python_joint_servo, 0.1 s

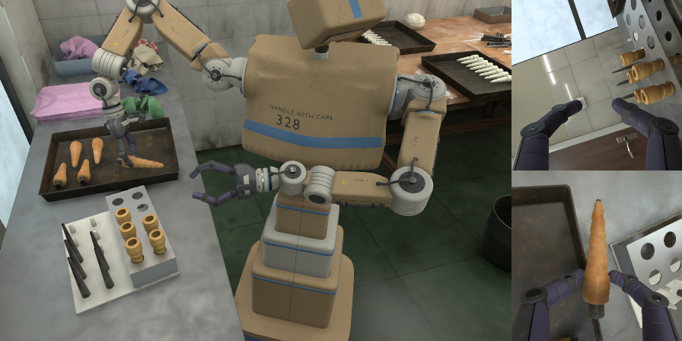R joints 21 131 -63 117 -25 34 85, 187 -539 117, 20 28 -94, 92 27 28, 26, tips 0 -21 145, 0 21 146. L joints 71 0 -95 95 7 -21 53, 368 -243 234, 28 -96 -6, 25 14 -96, 36, tips 0 27 146, 0 -26 146. Torso joints 494. Base. Camera 1025 70 863, -75 -19 -63, -24 97 0
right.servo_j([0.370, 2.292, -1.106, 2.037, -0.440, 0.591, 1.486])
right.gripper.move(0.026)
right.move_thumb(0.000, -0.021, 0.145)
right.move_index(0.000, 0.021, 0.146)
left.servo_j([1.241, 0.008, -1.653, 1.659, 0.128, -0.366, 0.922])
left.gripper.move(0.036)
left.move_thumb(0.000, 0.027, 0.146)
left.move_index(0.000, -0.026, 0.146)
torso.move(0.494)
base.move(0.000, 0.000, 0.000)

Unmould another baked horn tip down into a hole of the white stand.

right.servo_j([0.302, 2.265, -0.959, 2.040, -0.447, 0.655, 1.338])
right.gripper.move(0.011)
right.move_thumb(0.000, -0.016, 0.144)
right.move_index(0.000, 0.013, 0.143)
left.servo_j([1.241, 0.008, -1.653, 1.659, 0.128, -0.365, 0.922])
